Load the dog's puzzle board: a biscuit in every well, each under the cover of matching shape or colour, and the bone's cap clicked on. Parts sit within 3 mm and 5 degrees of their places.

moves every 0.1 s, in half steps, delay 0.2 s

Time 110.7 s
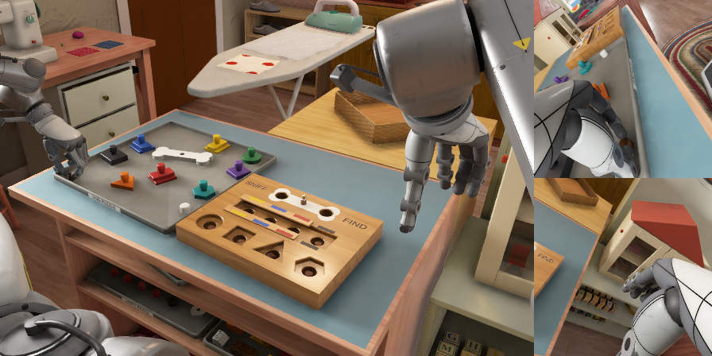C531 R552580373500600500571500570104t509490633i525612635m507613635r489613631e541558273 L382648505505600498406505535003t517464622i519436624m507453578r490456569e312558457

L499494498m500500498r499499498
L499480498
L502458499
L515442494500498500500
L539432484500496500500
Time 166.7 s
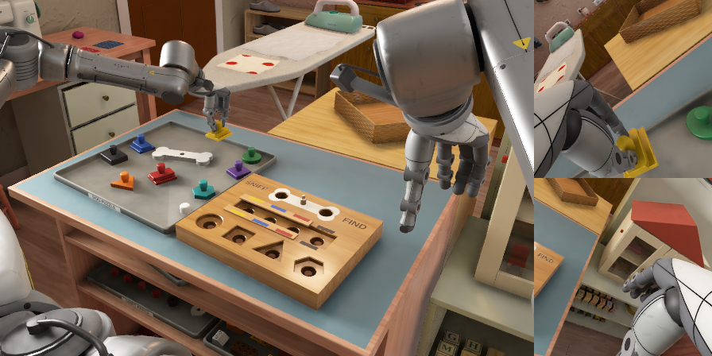C531 R552580373500600500571500570104t509490633i525612635m507613635r489613631e541558272 L470630544503600505442506419007t516466634i517434635m507453571r489455563e371572488

L552490400500538500500e515488498
L552498400498538501500t500494498m500499500
L551502398498536501500t500494498
L553500397499536498500t500494498
L551502398499536498500t500494499
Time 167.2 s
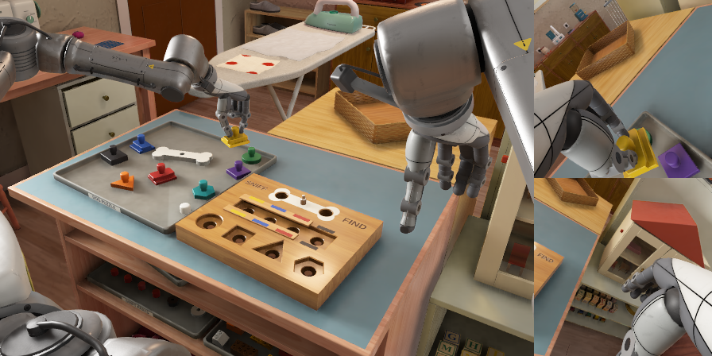C531 R552580372500600500571500570104t509490633i525612635m507613635r489613631e541558272 L484624519504600504418505443007t516466634i517434636m507452571r489455563e372567487

L551502398497536499500t500494499e543492498
L551502398498536501500t500494499
L551500398500538500500t500494498
L551502398497538499500t500494498
L552500400497536499500t500494498i501507498
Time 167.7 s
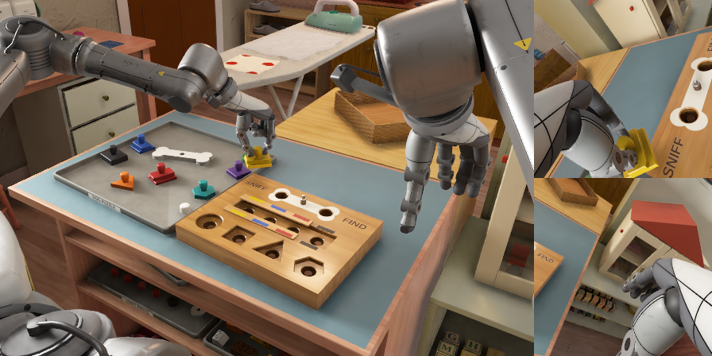C531 R552580372500600500571500570104t509490633i525612635m507613635r489613631e541558272 L498624491504600502404505473007t516466634i517434636m507452571r489455563e382566487

L550500401499536498500t500494499e561494489
L549500399499536498500t500494499e568492485
L549502399500536500500t500494498i501506498
L552502400500536500500t500494498
L550506401499536498500t500494498
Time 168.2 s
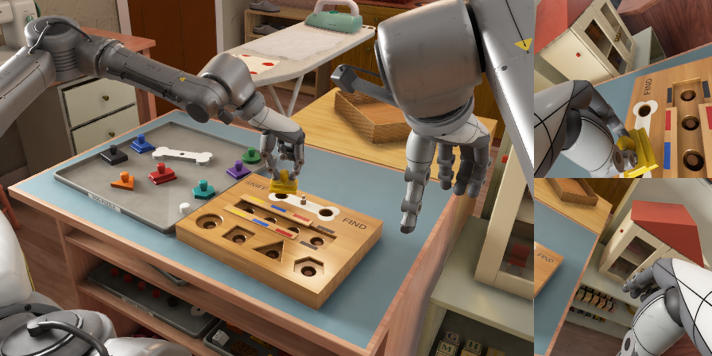C531 R552580372500600500571500570104t509490633i525612635m507613635r489613631e541558272 L513624464505600500400505507007t516466634i517434635m507452571r489455563e397566485

L547510403497536499500t499494499
L540518418498536501500t499494499e566512475
L530524436499534498500t499494499
L518524459499528498500t499493498
L508522482499520498500t499493498
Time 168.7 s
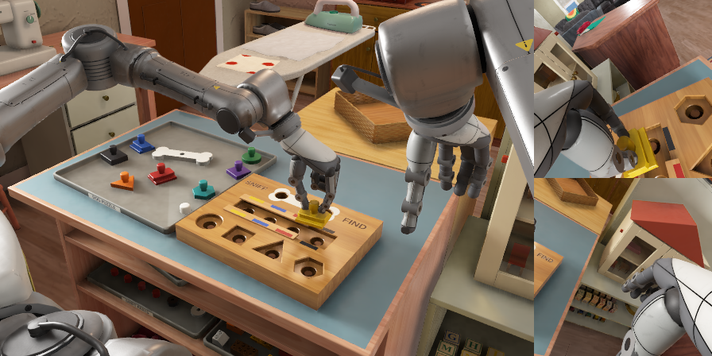C531 R552580372500600500571500570104t509490633i525612635m507613635r489613631e541558272 L526627439504600498409504540007t516466634i517434635m507452571r489455563e417568479

L500514496t499493498
Lt499494498
Lt499494498
L497500499500500500500t499494498
Lt499494499
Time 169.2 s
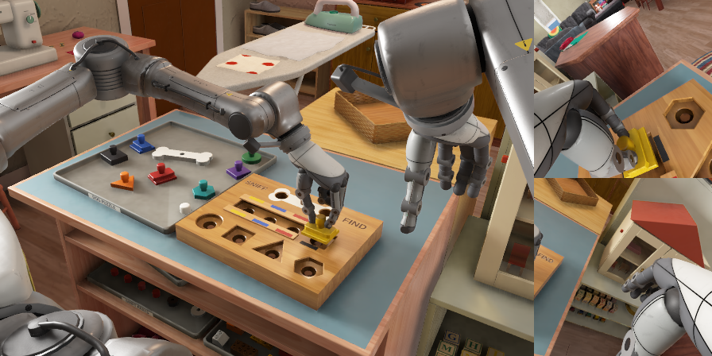C531 R552580372500600500571500570104t509490633i525612635m507613635r489613631e541558273 L528631435505600497414505551007t516466634i517434635m507452571r489455563e422573478

Lt499494499
Lt499493499
Lt499493498
L497502502t499493498
L495502503t499493498
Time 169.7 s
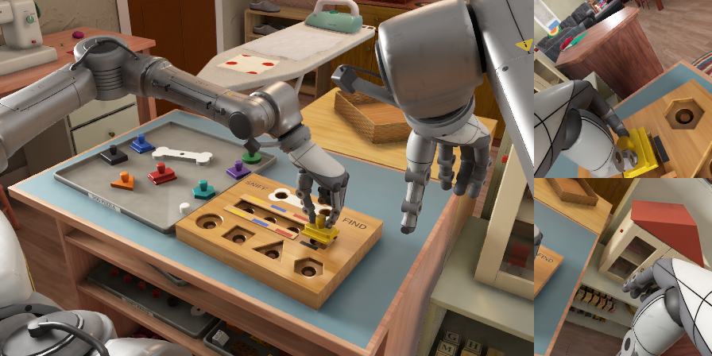C531 R552580372500600500571500570104t509490633i525612635m507613635r489613631e541558272 L528631435504600497414505551007t516466634i517434635m507452571r489455563e422573477

Lt499494498
Lt499494498
Lt499494498
Lt499493499
L496506500t499493499
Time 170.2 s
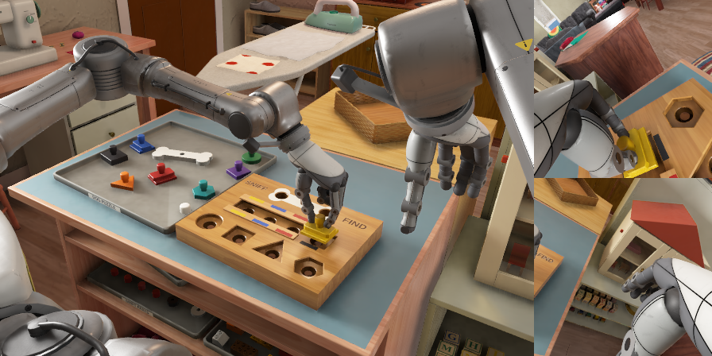C531 R552580372500600500571500570104t509490633i525612635m507613635r489613631e541558272 L528631436505600497414505551007t516466634i517434635m507452571r489455563e421573478

L492516502t499493498
L491522501500498500500t499493498
L494520501t499494498
L497514499t499494498
L497512499t499494498
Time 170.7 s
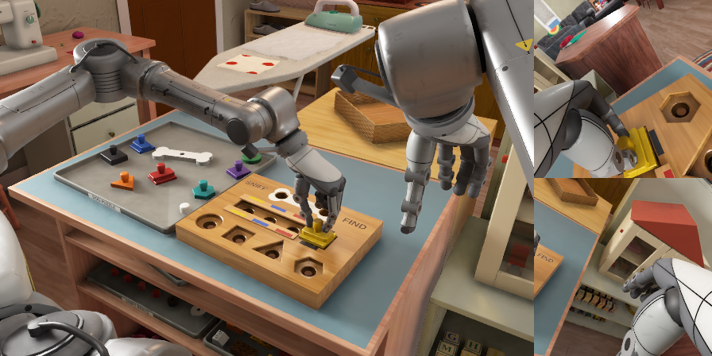C531 R552580372500600500571500570104t509490633i525612635m507613635r489613631e541558272 L527634436504600497414505550007t516466634i517434635m507452571r489455563e421574478

L497510499t499493498
Lt499493499
Lt499494499
Lt499494499
Lt499494498
L494504501t499494498
L489502504t499494498
L483500510t499494499
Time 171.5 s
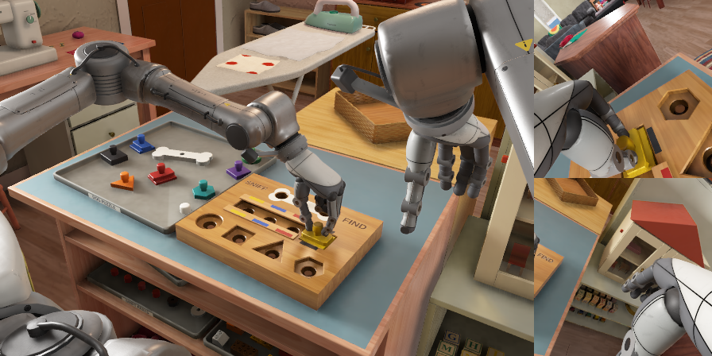C531 R552580372500600500571500570104t509490633i525612635m507613635r489613631e541558272 L527636436504600497414505550006t516465634i517434635m507452571r489455563e421576478

L477500516t499494499e483494507
L465500523t499494498e470492513
L451500531t499494498e457494518
L443500538t499494498
L443500541t499494499
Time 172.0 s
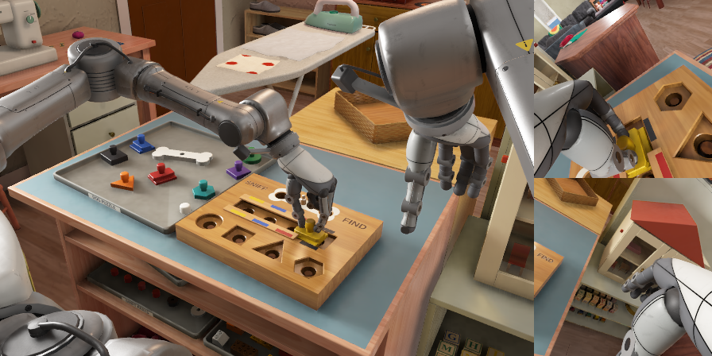C531 R552580372500600500571500570104t509490633i525612635m507613635r489613631e541558272 L522636439505600497414505550007t516465634i517434635m507452571r489455563e416574481

L443502538t499494499
L443502538t499494498
L443500538t499494498
L443500538t499494498e448494510
L444502540t499494499e448490507
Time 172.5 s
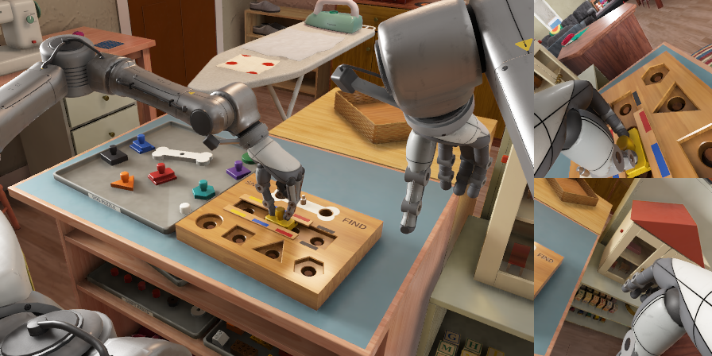C531 R552580372500600500571500570104t509490633i525612635m507613635r489613631e541558272 L508636450505600497414505550007t516465634i517434635m507452571r489455563e400575486

L444500540t499494499
L453502530t499493498
L471502517t499493498
L486502508t499493498
L495500503t499494498
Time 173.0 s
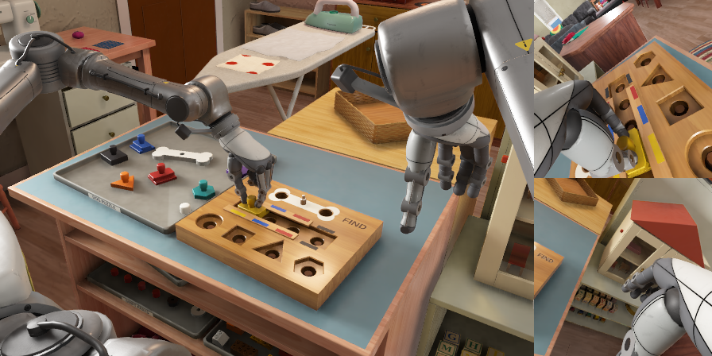C531 R552580372500600500571500570104t509490633i525612635m507613635r489613631e541558272 L494636460505600497414506550007t516466634i517434635m507452571r489455563e385574489

Lt499494498
Lt499494498
Lt499494499
Lt499493499
Lt499493499
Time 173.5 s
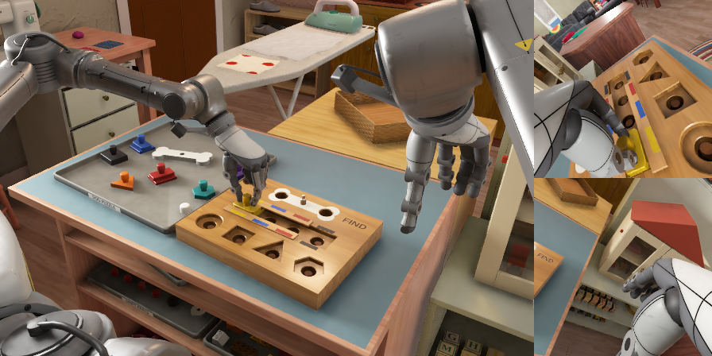C531 R552580372500600500571500570104t509490633i525612635m507613635r489613631e541558272 L492636461504600497414505550007t516466634i517434635m507452571r489455563e383574489

L499502498t499493498
Lt499494498
Lt499494498
Lt499494498
Lt499493498
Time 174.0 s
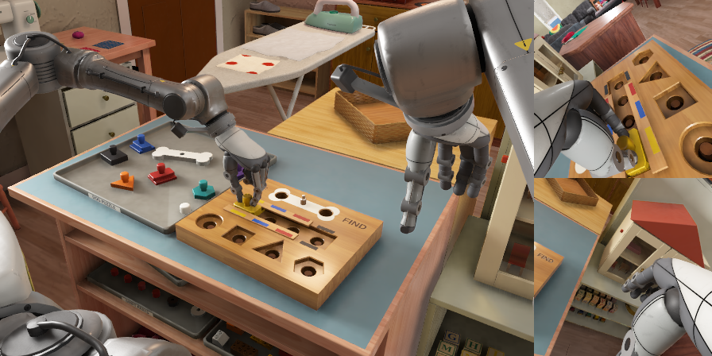C531 R552580372500600500571500570104t509490633i525612635m507613635r489613631e541558272 L492636461504600497414505550007t516465634i517434635m507452571r489455563e383574489

Lt499495499i500504499
Lt500498500i500501500
Lt500501500i500499500
hold
Lt500501500i500499500
Lt500501500
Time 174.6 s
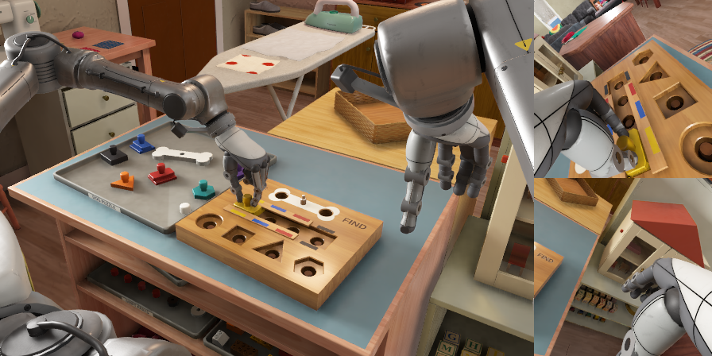C531 R552580372500600500571500570104t509490633i525612635m507613635r489613631e541558272 L492636461504600497414505550008t516467634i517432635m507452571r489455563e383574489

Lt500503500i500497500
Lt499507500i500493500m500500502r500501502
Lt499509500i500491500m500501505r500501505
Li499493500m500500504r500501506
Lt499504500m500501506r500501505
hold
Lm500500504r500500502
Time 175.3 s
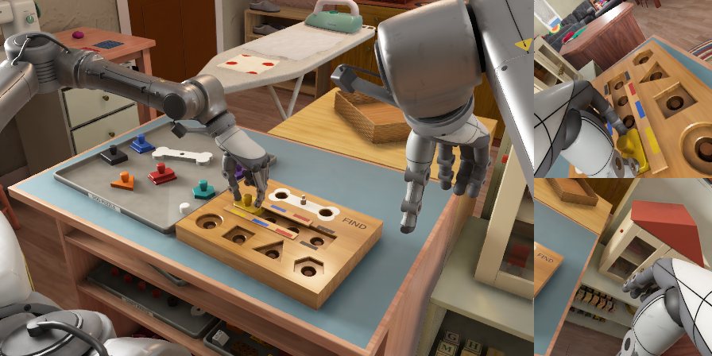C531 R552580372500600500571500570104t509490633i525612635m507613635r489613631e541558272 L492636461504600497414505550022t514476634i517423635m507453575r489456568e383574489

L499500498
L499498498
L497496499
L497494499
L497486499
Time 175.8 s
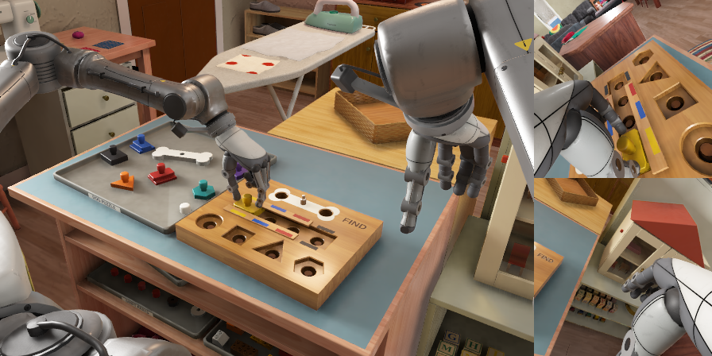C531 R552580372500600500571500570104t509490633i525612635m507613635r489613631e541558272 L492635461504600497414505550024t514477634i516422635m507453580r489456571e384574489

L497476502
L484468516500496500500
L466466534500492500500
L446474555500488500500
L435484571500484500500e430486495
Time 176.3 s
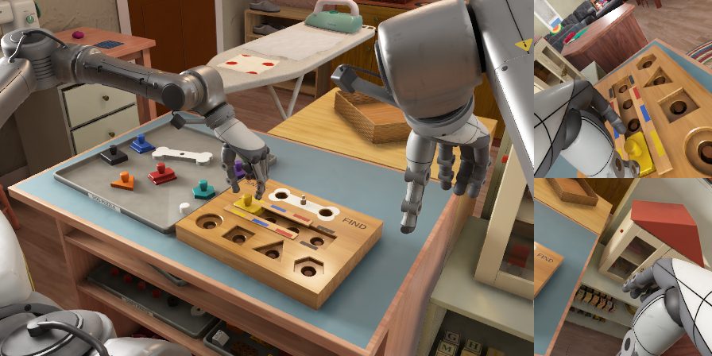C531 R552580372500600500571500570104t509490633i525612635m507613635r489613631e541558272 L491630462504600497413505549024t514477634i516422635m507453580r489456571e381571488

L430494578500482500500e430488492
L428498579500482500500e432494491
L428502579500484500500e436498489
L430502578501484502500
L430502578501482502500
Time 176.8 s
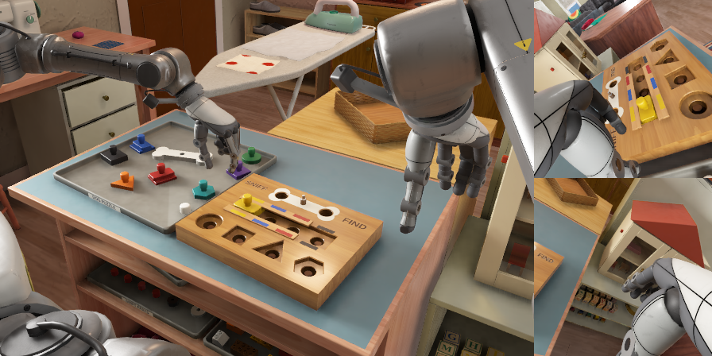C531 R552580372500600500571500570104t509490633i525612635m507613635r489613631e541558272 L475626481505600498407506536024t514477634i516422635m507453580r489456571e363569487

L429500577500482500500
L430500578500484500500
L430502578501484502500e461494486
L430502578501482502500e466492485
L429500577501482502500e470498488
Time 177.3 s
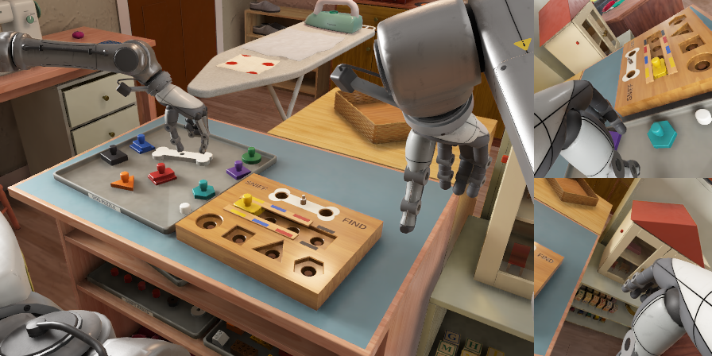C531 R552580372500600500571500570104t509490633i525612635m507613635r489613631e541558272 L456626502506600499402506521024t514477634i516422635m507453580r489456571e347569483

L429500577500484500500e475500489
L430500578500484500500
L430502578501482502500
L432504577501482502500
L431508576501482502500
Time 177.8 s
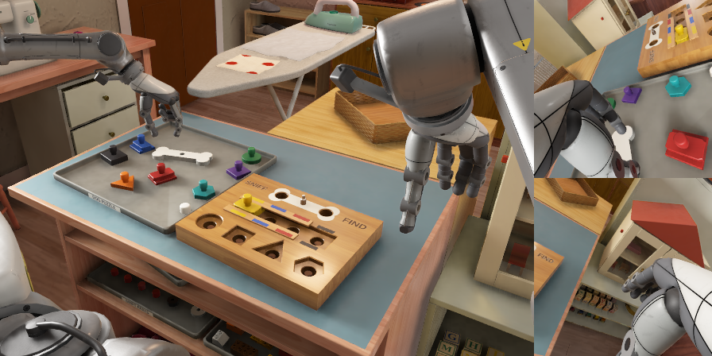C531 R552580372500600500571500570104t509490633i525612635m507613635r489613631e541559273 L437626524506600499400506506024t514477634i516422635m507453580r489456571e338568479

L433512575503482501500
L443522561503484501500
L457528546500484500500e504504502
L476530526500486500500
L490522511503490501500
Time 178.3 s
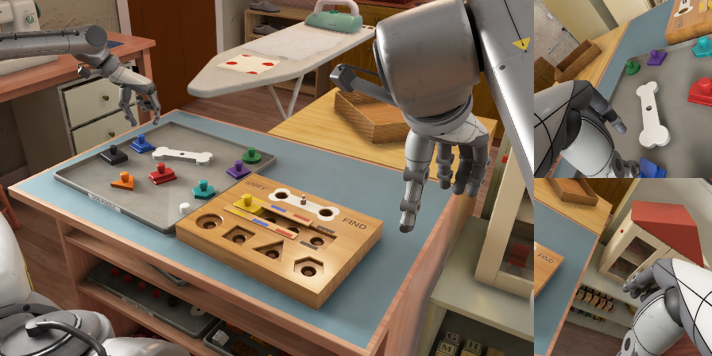C531 R552580373500600500571500570104t509490633i525612635m507613635r489613631e541559273 L418630545505600500401505488024t514477634i516422635m507453580r489456571e335571478

L496514500
hold
L501502497
hold
hold
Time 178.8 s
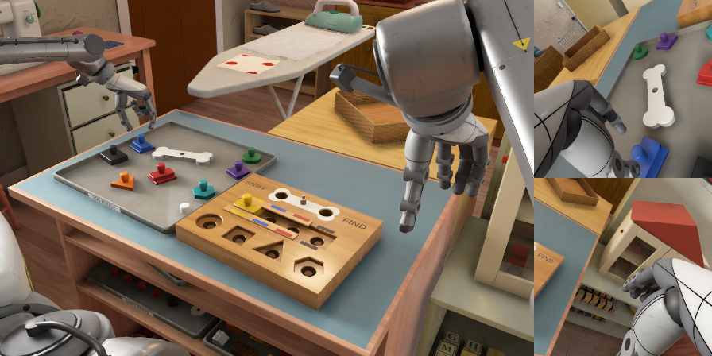C531 R552580373500600500571500570104t509490633i525612635m507613635r489613631e541558273 L416634548505600501402505482024t514477634i516422635m507453580r489456571e335571478

hold
L501498497
L502498496
hold
hold
hold
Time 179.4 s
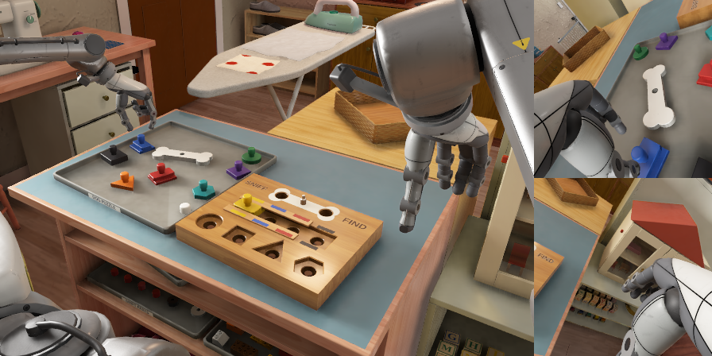C531 R552580373500600500571500570104t509490633i525612635m507613635r489613631e541558273 L416634548505600501402505482024t514477634i516422635m507453580r489456571e335571478

L498518497t501496500i500503500
L498534497t501494500i500505500
L499540498i500505500
L499534498500498500500t501495500i500505500
L499522498t500498500i500502500
L499512498500500500500t501494499i501506499m500500498r500500498
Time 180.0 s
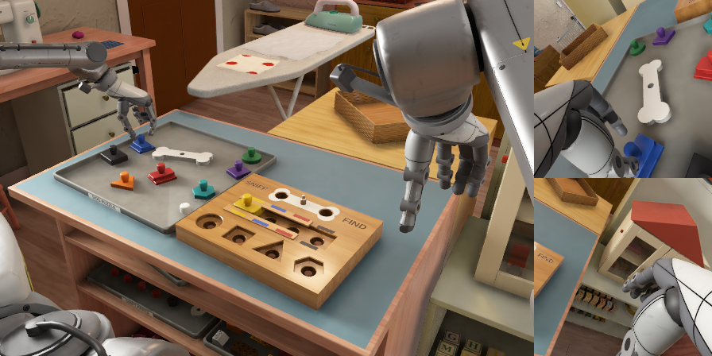C531 R552580373500600500571500570104t509490633i525612635m507613635r489613631e541558273 L416639548505600501402505482017t515472634i516426635m507453580r489456571e335573479

L499506498t500499500i500502500m499500500r500501500
L501502497t500497499i500504499r499500500
Lt500501500i499499500r500500501
Lm500500501
Lt500501501i500499501
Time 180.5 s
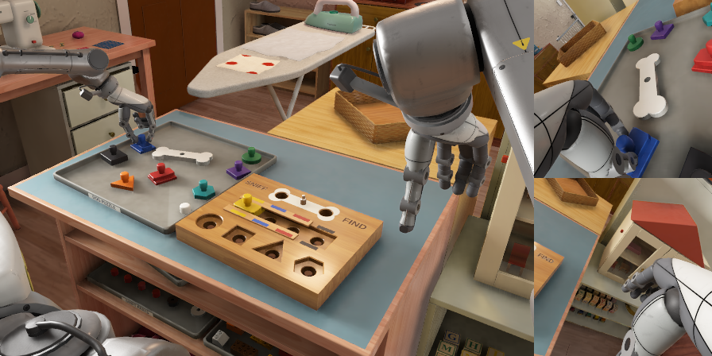C531 R552580373500600500571500570104t509490633i525612635m507613635r489613631e541558273 L416643548505600501402505481010t516468634i517431635m506453579r489457571e336574479

Lt500497501i500503501
Lt501496500i500504500
L499500498t501494500i500507500
Lt500498499i500503499
Lt501495498i501506498m500500499r500500499
Lt500492497i501508497m500500496r500500497
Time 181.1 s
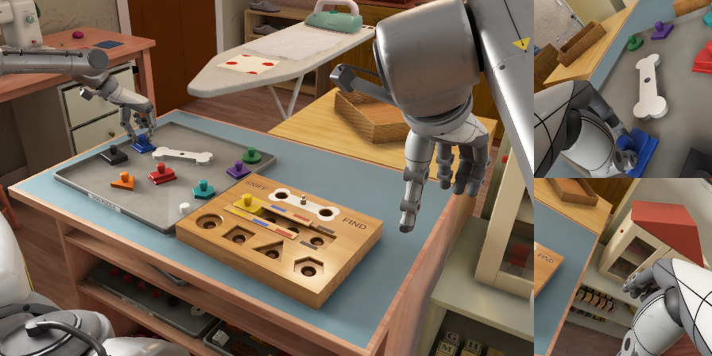C531 R552580373500600500571500570104t509490633i525612635m507613635r489613631e541558273 L416643548505600501402505481007t516466635i516433636m507453580r489457571e336574479

Lt501492498i501507498
L499498498t501493498m500500497r500500497
L499492498t500493498m500500497r500500497
L499482498t500493498m500500497r500500497
L501464497
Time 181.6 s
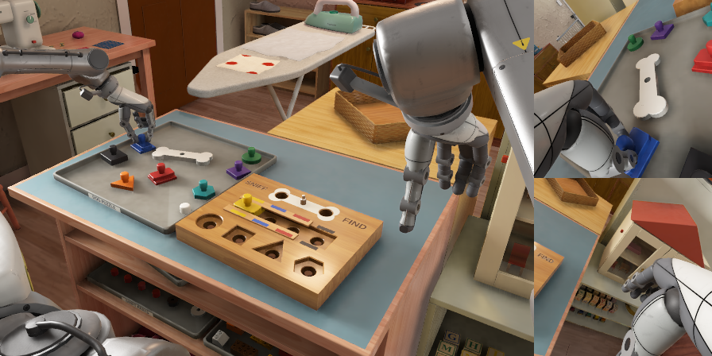C531 R552580373500600500571500570104t509490633i525612635m507613635r489613631e541558273 L416643548505600501402505481006t516466634i517434635m507453577r489456568e336574479

L503444494t500493498m500500497r500499498
L519428477500498500500
L538420459500496500500t500493498m500500497r500499498
L557438439500496500500e501472495
L568462427500496500500e505478497
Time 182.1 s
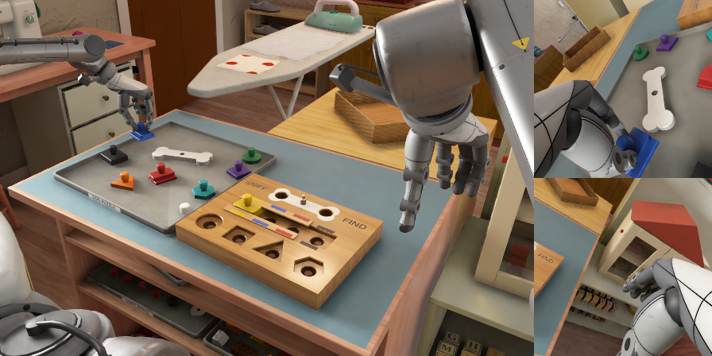C531 R552580373500600500571500570104t509490633i525612635m507613635r489613631e541558273 L418631547505600501402505481006t516466634i517434635m507452572r489456564e334570478

L577482422500496500500e510486501
L580494418500496500500
L580500418
L578500417499496498500
L578500417499496498500
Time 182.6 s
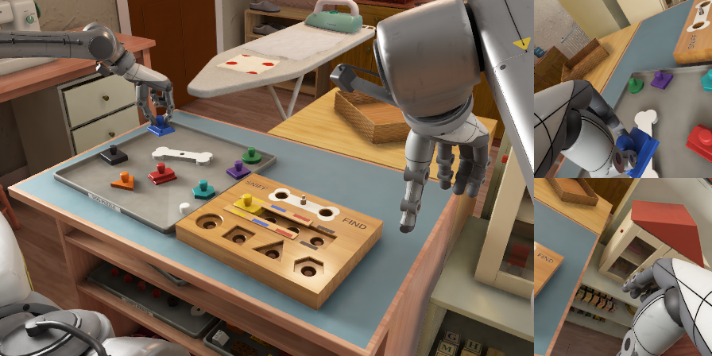C531 R552580373500600500571500570104t509490633i525612635m507613635r489613631e541558273 L436621528504600501403505477006t516466634i517434635m507452571r489455563e335565477

L578500419499496498500
L580502418499496498500e552500521
L580502418500496500500e559498521
L579500417500496500500
L580500418499496498500
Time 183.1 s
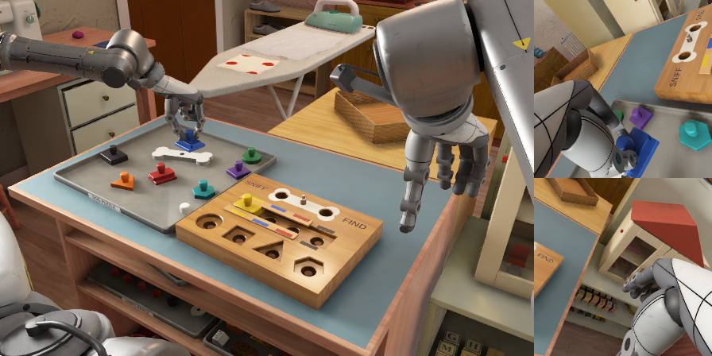C531 R552580373500600500571500570104t509490633i525612635m507613635r489613631e541558273 L458621506505600501404505474006t516466634i517434635m507452571r489455563e345566481

L578502419499496498500
L578502419
L577502418502496499500e589504513
L577502418e595498507
L578500419499496498500
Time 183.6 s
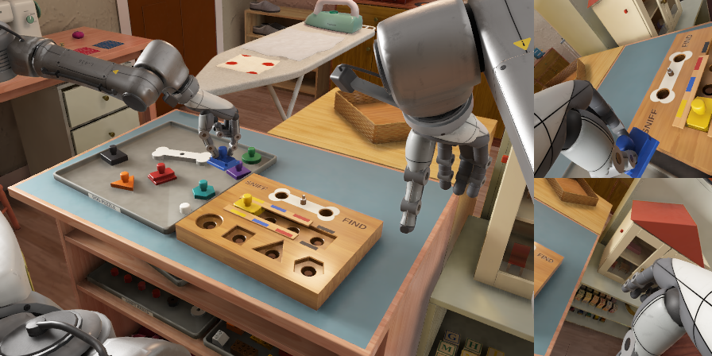C531 R552580372500600500571500570104t509490633i525612635m507613635r489613631e541558273 L480621484504600501405505470006t516466634i517434635m507452571r489455563e365568487

L578500419499496498500
L576500420500496500500
L578500419500496500500
L578500419e606496475
L575504419501496497500e605498469
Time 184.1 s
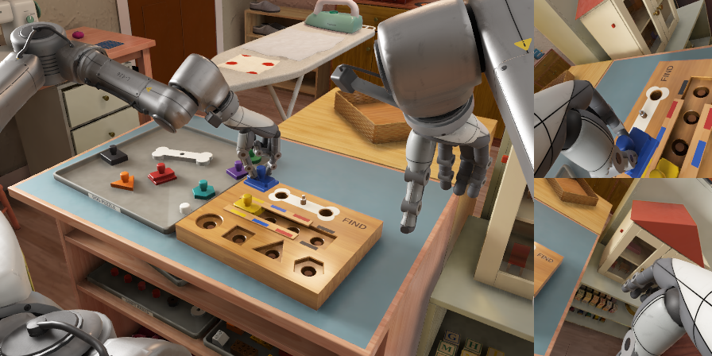C531 R552580372500600500571500570104t509490633i525612635m507613635r489613631e541558272 L501621463504600501406504466006t516466634i517434635m507452571r489455563e392569487

L575508419501496497500e605504461
L574514424502496499500e600508457
L558528440500496500500e580514462
L537538460
L515538482501498497500
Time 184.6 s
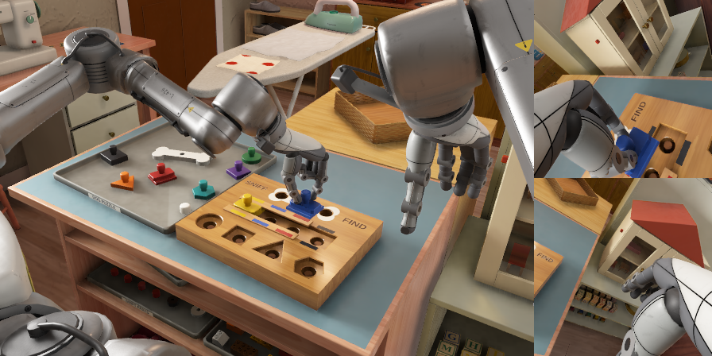C531 R552580372500600500571500570104t509490633i525612635m507613635r489613631e541558272 L523623441504600502407505463006t516466634i517434635m507452571r489455563e420570478

L501530495
L496516500
Lt500493499r500499500
hold
L497502499
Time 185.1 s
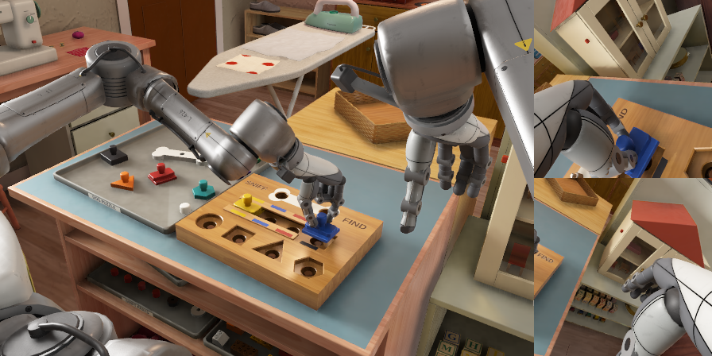C531 R552580372500600500571500570104t509490633i525612635m507613635r489613631e541558273 L528630436505600502408505461006t516466634i517434635m507452571r489455563e427575475

Lt500492498
hold
L497500502t500493498
L495502503
L495502503
